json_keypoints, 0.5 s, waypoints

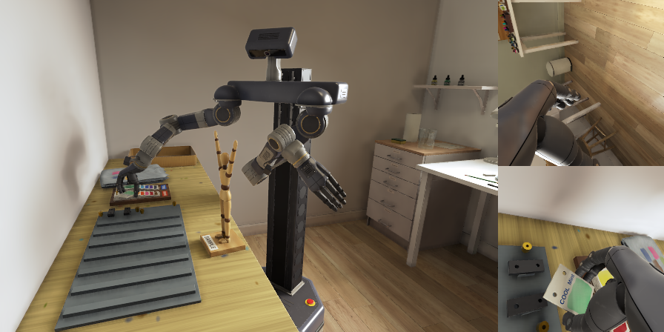R 466 -407 81, 1 -3 -100, 30 -95 3, 52, tips 15 14 124, 24 80 125, 6 80 125, -10 41 62, -21 40 55. L 199 341 186, -70 29 -65, -58 -76 29, 96, tips 15 12 123, 21 -106 124, 4 -106 125, -13 -107 122, -28 -104 102. Base. Camera 1054 718 533, -74 -61 -27, -64 77 1
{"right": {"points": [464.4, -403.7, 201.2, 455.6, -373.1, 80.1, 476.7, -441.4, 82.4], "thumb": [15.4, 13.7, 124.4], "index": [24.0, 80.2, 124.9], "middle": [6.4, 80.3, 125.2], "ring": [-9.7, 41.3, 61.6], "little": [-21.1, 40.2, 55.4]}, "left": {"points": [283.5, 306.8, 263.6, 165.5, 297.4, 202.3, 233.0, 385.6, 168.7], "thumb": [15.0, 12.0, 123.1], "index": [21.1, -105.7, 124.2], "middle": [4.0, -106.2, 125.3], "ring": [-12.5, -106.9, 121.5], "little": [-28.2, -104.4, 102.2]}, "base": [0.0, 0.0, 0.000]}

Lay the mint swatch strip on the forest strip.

{"right": {"points": [414.8, -524.8, 200.4, 422.3, -501.4, 79.6, 404.4, -555.4, 81.4], "thumb": [15.4, 17.2, 124.0], "index": [23.9, 79.1, 124.8], "middle": [6.3, 79.0, 124.7], "ring": [-9.8, 41.4, 61.5], "little": [-20.7, 40.2, 55.3]}, "left": {"points": [283.2, 306.8, 263.8, 165.2, 297.4, 202.5, 232.7, 385.6, 168.9]}, "base": [0.1, 0.1, 0.000]}
